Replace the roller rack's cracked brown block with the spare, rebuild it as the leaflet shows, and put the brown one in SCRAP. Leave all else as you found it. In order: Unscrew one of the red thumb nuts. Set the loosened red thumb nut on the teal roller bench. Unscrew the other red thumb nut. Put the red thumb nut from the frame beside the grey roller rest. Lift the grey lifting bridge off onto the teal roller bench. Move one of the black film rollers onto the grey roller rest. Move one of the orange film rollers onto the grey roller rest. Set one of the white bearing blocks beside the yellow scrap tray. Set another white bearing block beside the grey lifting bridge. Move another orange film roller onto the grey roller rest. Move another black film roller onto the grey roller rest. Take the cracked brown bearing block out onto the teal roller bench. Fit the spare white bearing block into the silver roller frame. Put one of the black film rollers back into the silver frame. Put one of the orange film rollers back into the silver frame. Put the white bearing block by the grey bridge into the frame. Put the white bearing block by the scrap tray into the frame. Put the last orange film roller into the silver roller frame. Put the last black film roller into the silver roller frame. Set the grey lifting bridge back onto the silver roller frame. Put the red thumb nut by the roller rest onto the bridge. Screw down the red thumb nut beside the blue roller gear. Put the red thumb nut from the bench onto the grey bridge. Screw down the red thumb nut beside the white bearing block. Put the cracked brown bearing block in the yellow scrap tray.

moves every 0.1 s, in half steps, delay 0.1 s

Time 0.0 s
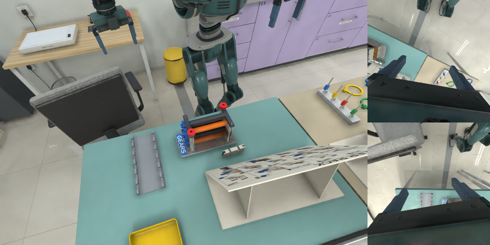C553 R433593412500600500588500548110e508547408 L588586427500600500587500549110e639543480

hold
E510501
E535503
E569506
E600508
E616509
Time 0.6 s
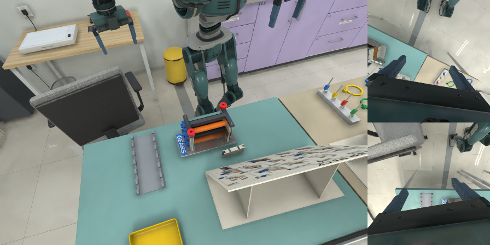C553 R433593412500600500588500548110e508547408 L588586427500600500587500549110e639543480

E613509
E590507
E555504
hold
hold
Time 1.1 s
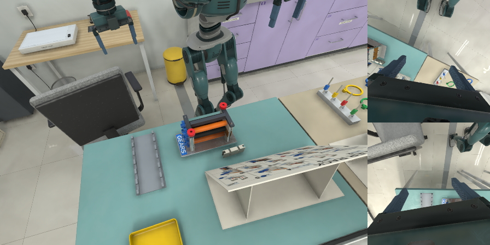C553 R433593412500600500588500548110e508547408 L588586427500600500587500549110e639543480

hold
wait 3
R500502500 L500502500
R500512500e500512500 L500512500e500512500
R500528500e500528500 L500528500e500528500
R500540500e500540500 L500542500e500540500
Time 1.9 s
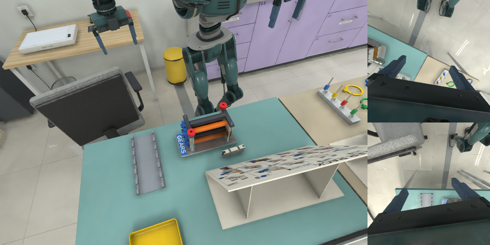C553 R433594412500600500588500548110e508548408 L588587427500600500587500549110e639544480

R500544500e500542500 L500544500e500544500
R500538500e500540500 L500538500e500540500
R500524500e500528500 L500524500e500526500
L500508500
hold
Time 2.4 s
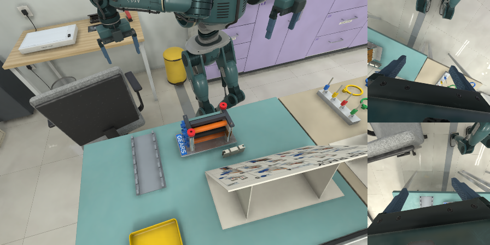C553 R433604412500600500588500548110e508558408 L588597427500600500587500549110e639554480

hold
hold
hold
B501498499
B504495498
B508491497
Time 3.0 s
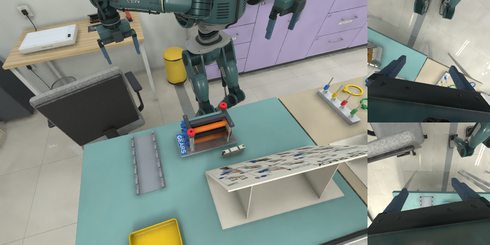C553 R433604412500600500588500548110e508558407 L588597426500600500587500549110e639554480

B511487496
B514482495
B516479493
B519476492
B522473491
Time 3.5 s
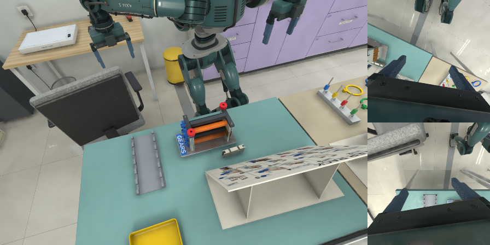C553 R427604405500600500588500547110e503558399 L582597416500600500588500547110e635554469

B524470491
B526467490
B527465489
B528463488
B529462487
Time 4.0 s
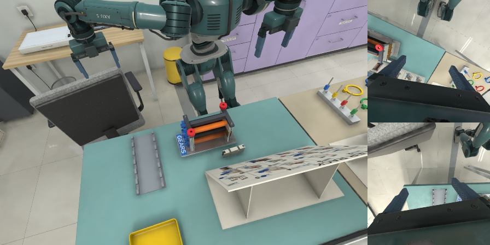C553 R415604389500600500590500543110e490558381 L571597395500600500590500544110e625554446

B530461487
B531461488
B531461488
B530462488
B530462487
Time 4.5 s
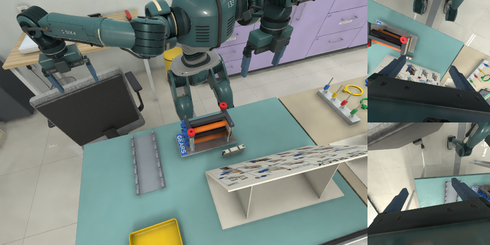C553 R399604371500600500592500539110e473558359 L554597370500600500592500540110e611554418

B529463488
B527465489
B525468490
B524470490
B522473491
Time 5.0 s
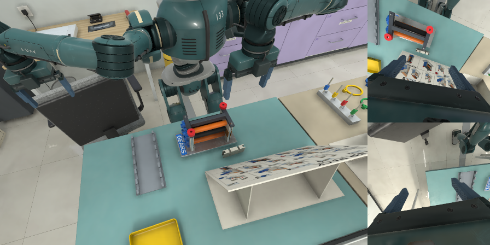C553 R383604354500600500594500535110e457558339 L538597347500600500593500536110e597554392

B519476492
B516479493
B514483494
B511487496
B507491497
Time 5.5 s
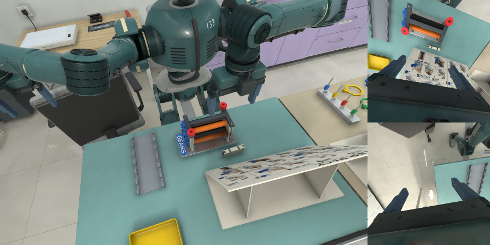C553 R372604344500600500595500532110e446558327 L527597332500600500594500533110e587554376

B504494498
hold
hold
hold
hold
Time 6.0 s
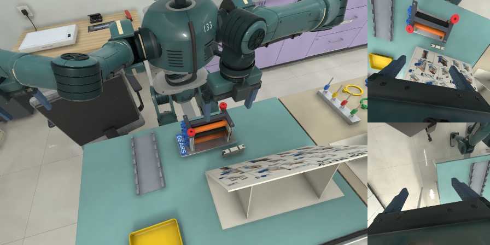C553 R370604342500600500595500532110e443558325 L525597329500600500595500532110e585554373

hold
R494496513508504503460 L504514518500522500460
R486488527515510505460 L509530541500546500460
R479474548528520510460 L515544560500568500460
R473462565540528514460 L517552574500584500460
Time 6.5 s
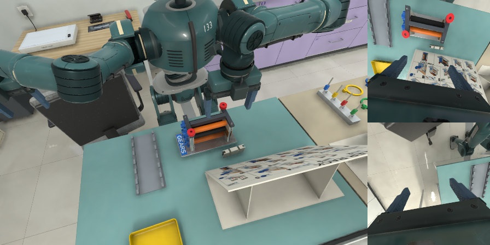C553 R368603345498600505596500529097e442559324 L526600333500600500599500516099e588556374

R471446577548534519460 L519558581500592500460e550538521
R474430580553540525460 L517558580500592500460
R485418575556542528467 L516554575501584498464
R494410566557542530500 L515548567501574498500
R506404551556542534500 L511536553501560498500
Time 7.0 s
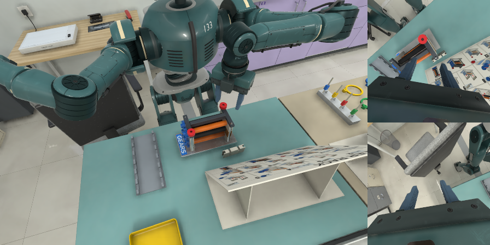C553 R362587365490586549599513498052e435571321 L530615354500600499580500440054e601567379

R516402539553542537500 L507526536502542501500
R526402524553540537500 L504514518502522501500
R534402512552540539500
R543404498551540543500
R551410486550538545500e470546508
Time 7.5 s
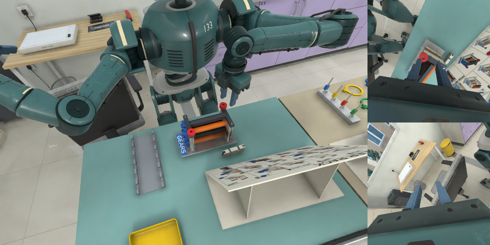C553 R367561374493548587583551478037e426586321 L532621362500600500556500417036e605572381

R560416472549536547500
R569422465547536548500
R578434459544536549500
R583444455541534552500
R590454449540534556500
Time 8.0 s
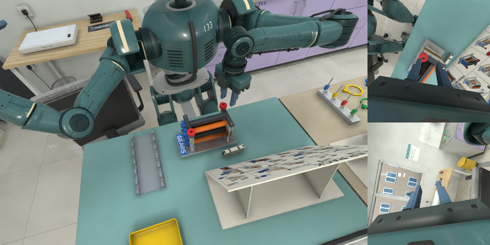C553 R384539366514507599545588487037e417597324 L532620362500600500556500417036e605572381

R595464446539534558500
R599478446537534557500e466518518
R602490444533532558500
R604502445531532562500
R605514448531532564500
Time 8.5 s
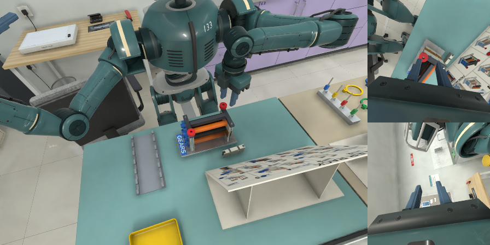C553 R410530351545489589493599515037e408603329 L532620362500600500556500417036e605572381

R602528449526530564500
R602540451524530565500
R597552453522532565500e476496515 L500500500
R591564457519532566500
R585574462517532567500
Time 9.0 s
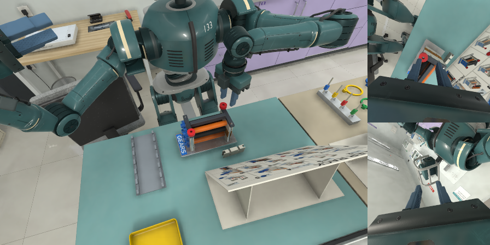C553 R437539337571503571449572547037e400603334 L532620362500600500556500417036e605572381

R579582468512532568500
R569588473508532568500
R561594477505534570500e474472514
R550602479502534568500e473472516
R536606481498534567500e473468518
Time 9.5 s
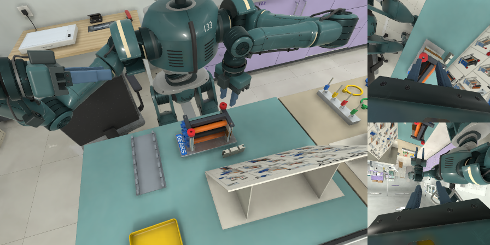C553 R457561328574543551436526572037e394598337 L532621362500600500556500417036e605572381

R520610479493536568500e478472516
R505612479490538566500e480472514
R490612480488538566500e480472516
R475610481487538563500e479474518
R462606482483538560500e484488516
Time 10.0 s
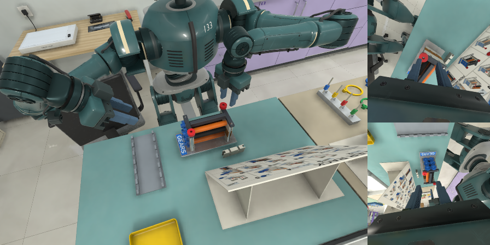C553 R462591322547584527458495591037e388591342 L532621362500600500556500417036e605572381

R453600484480536557500e484496516
R451582487479530548500e487494514
R456562491483524536500e487496514
R468542495487516525500
R479526499492510516500
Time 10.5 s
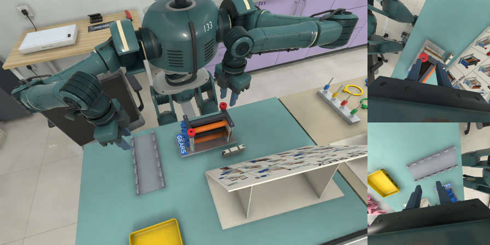C553 R450615318508600504491497600037e384589346 L532621362500600500556500417036e605572381

R489512500
R496502499499500502500
R500500500
hold
hold
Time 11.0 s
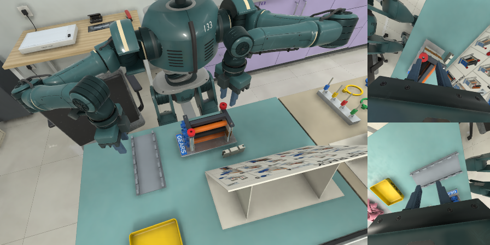C553 R447619318500600500495500600037e383589347 L532620362500600500556500417036e605572381

hold
L494514506500506500500
L489530513500510500500
L488540515500512500500e494514492
L490542511500510500500
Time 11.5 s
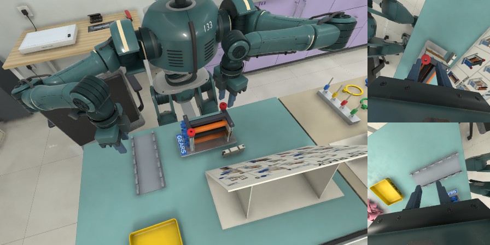C553 R447619318500600500495500600037e383589347 L531625364500600500552500415036e604573380

L493536508
L497526503500502500487
L500514500
hold
hold
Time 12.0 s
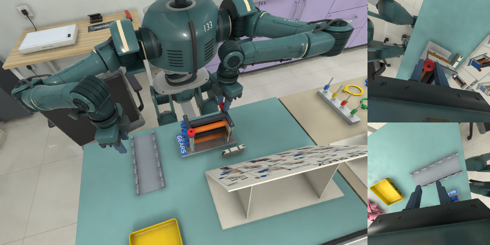C553 R447619318500600500495500600037e383589347 L530632365500600500549500413027e604577379

hold
hold
L500500500502450501500
L500500500502400501500
L500500500500382500500e499484502
L500500500500380500500
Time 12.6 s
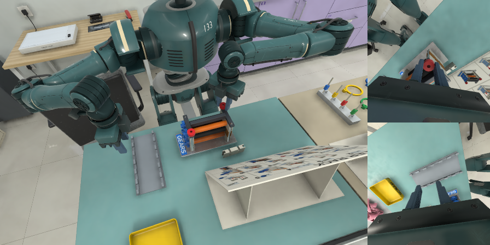C553 R447619318500600500495500600037e383589347 L530632365500600501583500444026e604576379

L500500500500378500500
L500500500500378500500e499482504
L500500500500380500500
L500500500500380500500
L500500500500380500500e499482504
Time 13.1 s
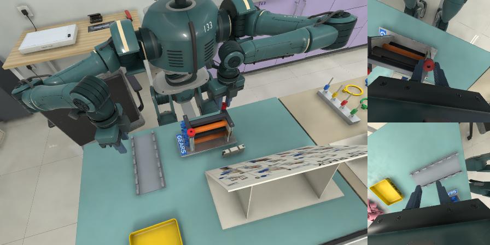C553 R447619318500600500495500600037e383590347 L530632365500600501587500549026e604572379

L500500500500378500500
L500500500500378500500
L500500500500380500500
L500500500500380500500e497480503
L500500500500380500500
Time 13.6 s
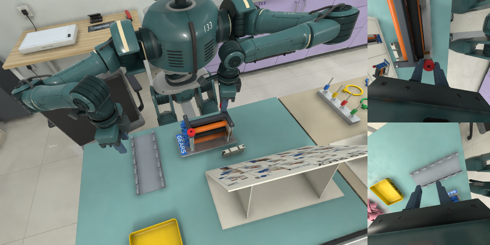C553 R447619318500600500495500600037e383590347 L530632365500600501494499600026e603568380

L500500500500380500500
L500500500500380500500e494476504
L500500500500378500500
L500500500500378500500
L500500500500380500500
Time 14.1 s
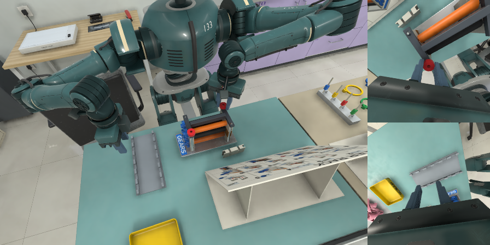C553 R447619318500600500495500600037e383589347 L530632365500600500407499538026e602562381

L500500500500380500500e492474506
L500500500500378500500
L500500500500378500500
L500500500500380500500
L500500500500388500508e489472507
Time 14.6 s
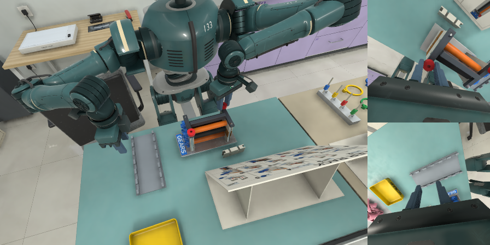C553 R447619318500600500495500600037e383589347 L530631365500600500425500433026e600556383

L500500500500428500500
hold
L500500500500496500500
hold
hold
L500500500500550500500
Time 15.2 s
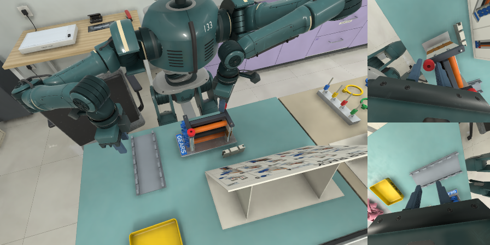C553 R447619318500600500495500600037e383589347 L530631365500600500460500408034e599553384

L500500500500600500500
L501500498500620500500
L500500500500620500500
L500500500500620500500e506520496
L500500500500620500500
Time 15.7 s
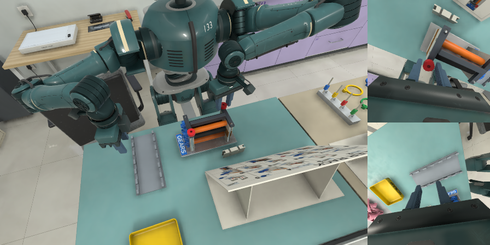C553 R447619318500600500495500600037e383589347 L530631365500600500406500465034e601558382

L500500500500620500500
L500500500500620500500
L500500500500620500500e503514497
L500500500500620500500
L500500500500622500500
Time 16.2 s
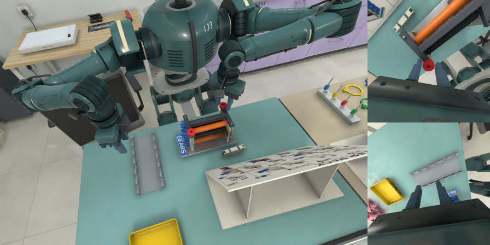C553 R447619318500600500495500600037e383589347 L530631365500600501427499568034e602564381

L500500500500622500500
L500500500500620500500
L500500500500620500500e503514497
L500500500500622500500
L500500500500620500500
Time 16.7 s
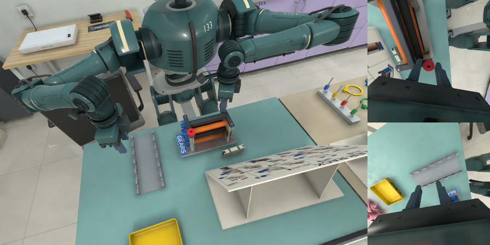C553 R447619318500600500495500600037e383589347 L530631365500600501530499595034e603569380

L500502500500620500500
L500502500500620500500e501512498
L500500500500622500500
L500500500500620500500
L500500500500620500500
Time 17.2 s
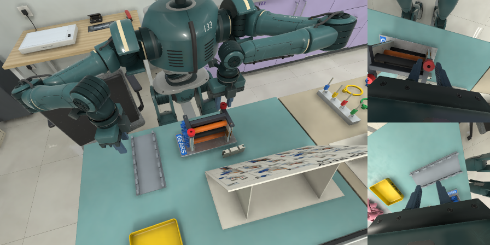C553 R447619318500600500495500600037e383589347 L530631365500600500599500515034e604573379

L500500500500620500500e499512497
L500500500500622500500
L500500500500614500489
L500500500500572500500
hold
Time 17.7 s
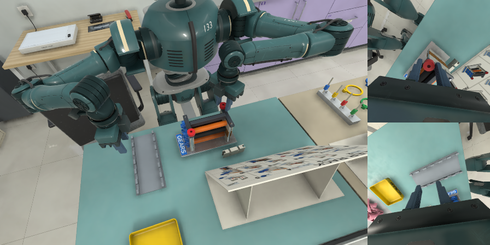C553 R447619318500600500495500600037e383589347 L530631365499600501558501419029e604577379

L500500500500504500500
hold
hold
L500500500500450500500e497486501
L500500500500400500500
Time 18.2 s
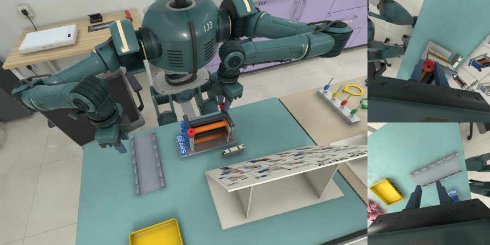C553 R447619318500600500495500600037e383589347 L530631365500600501552501415027e604578379

L500500500500380500500
L500500500500380500500
L500500500500380500500e497480503
L500500500500380500500
L500500500500380500500
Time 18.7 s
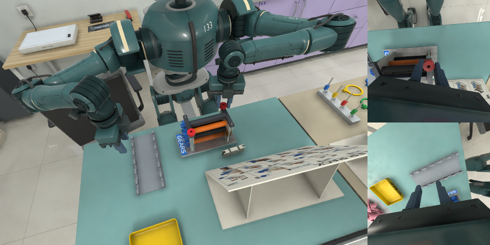C553 R447619318500600500495500600037e383590347 L530631365500600500600500507027e604574379

L500500500500378500500
L500500500500378500500e497484501
L500500500500380500500
L500500500500380500500e497478503
L500500500500378500500
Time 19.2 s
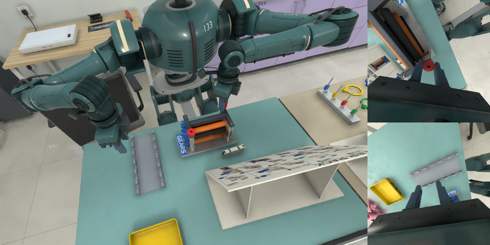C553 R447619318500600500495500600037e383589347 L530631365500600500537500593027e603570380

L500500500500378500500
L500500500500380500500e497482503
L500500500500380500500
L500500500500380500500e496478505
L500500500500378500500
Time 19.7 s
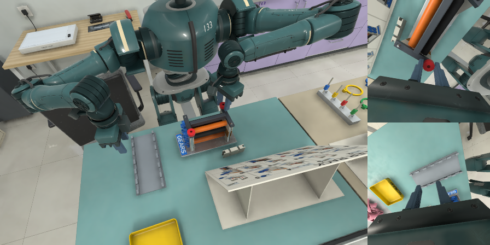C553 R447619318500600500495500600037e383589347 L530631365500600500433500574027e602565381

L500500500500378500500
L500500500499380502500e495476507
L500500500499380502500
L500500500500380500500
L500498500500380500500
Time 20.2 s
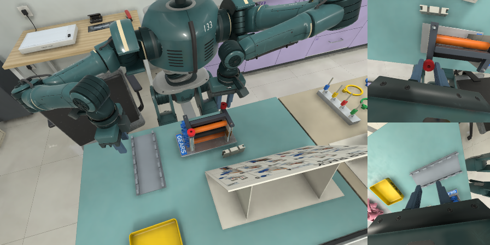C553 R447619318500600500495500600037e383589347 L530631365500600500404500472027e601559382

L500498500500378500500e491472507
L500498500500386500510
L500498500500428500507
L500500500500474500500
hold
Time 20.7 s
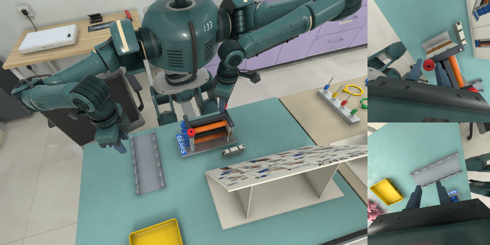C553 R447619318500600500495500600037e383589347 L530631365500600500460500408034e599553384

hold
hold
L500500500500550500500
L500500500500600500500
L500500500500618500500e508522494
L500500500500620500500
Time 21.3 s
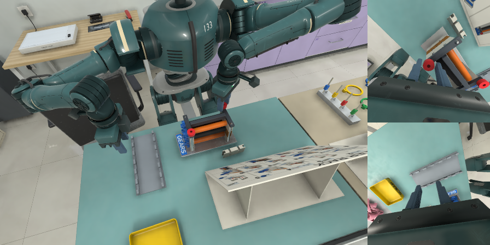C553 R447619318500600500495500600037e383589347 L530631365500600500430500428034e600556383

L500500500500622500500
L500500500500622500500
L500500500500620500500e506520496
L500500500500620500500
L500500500500620500500
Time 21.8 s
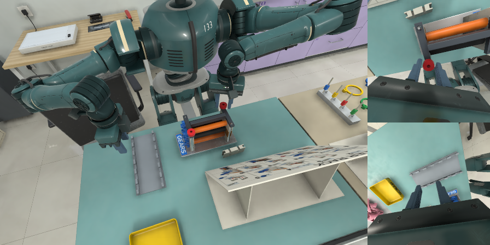C553 R447619318500600500495500600037e383589347 L530631365500600501405500531034e602562381

L500502500500620500500e503518497
L500500500500620500500
L500500500500620500500
L500500500500620500500
L500500500500620500500e503514497
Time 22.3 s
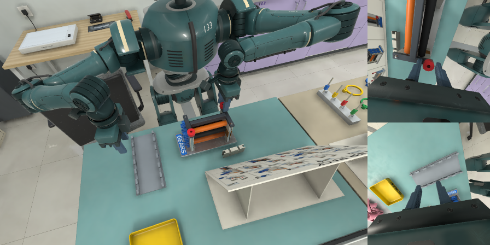C553 R447619318500600500495500600037e383590347 L530631365500600500486500599034e603567380

L500500500500622500500
L500500500500622500500
L502502501500620500500
L500500500500620500500e501512498
L500500500500620500500
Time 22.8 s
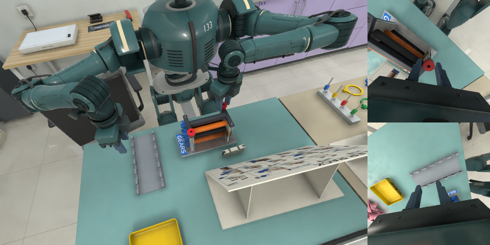C553 R447619318500600500495500600037e383589347 L530631365500600500583500556034e604572380

L500500500500620500500
L500500500500620500500
L500500500500622500500e499510497
L500500500500622500500
L500500500500612500489
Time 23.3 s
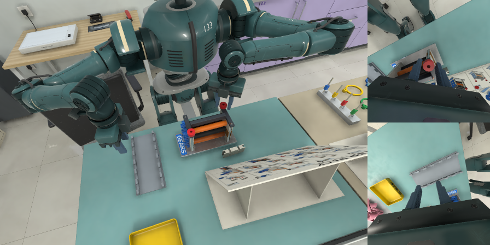C553 R447619318500600500495500600037e383590347 L530631365499600501587501450034e604576379

L500500500500570500500
L500500500498526499500
hold
L500500500500500500500
hold
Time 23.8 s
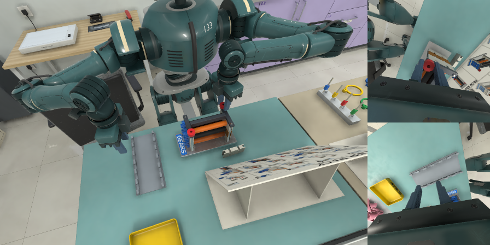C553 R447619318500600500495500600037e383590347 L530631365500600500549500413026e604578379

hold
L500500500500450500500e497486501
L500500500500400500500
L500500500500382500500
L500500500500380500500
L500500500500378500500e497484501
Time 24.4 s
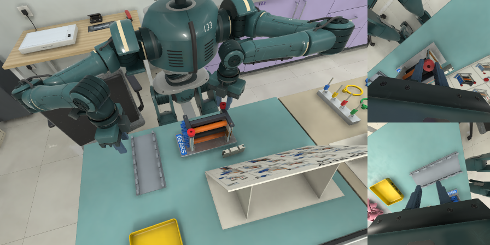C553 R447619318500600500495500600037e383590347 L530631365500600500588500453026e604575379

L500500500500378500500
L500500500500380500500
L500500500500380500500e499480504
L500500500500378500500
L500500500500378500500
